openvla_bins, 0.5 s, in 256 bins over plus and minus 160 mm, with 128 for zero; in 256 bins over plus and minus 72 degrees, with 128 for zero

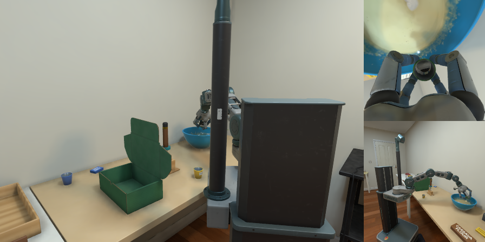R 155 30 1623, -2 65 76, -22 -74 63, 41, tips 0 -30 157, 30 0 157, 0 30 156, -30 0 157. Base. Camera 504, 0 -98 -20

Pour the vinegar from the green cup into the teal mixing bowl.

124 111 128 166 106 89 41 128 130 128 128 128 128 128 128 128 129 128 128 128 128 128
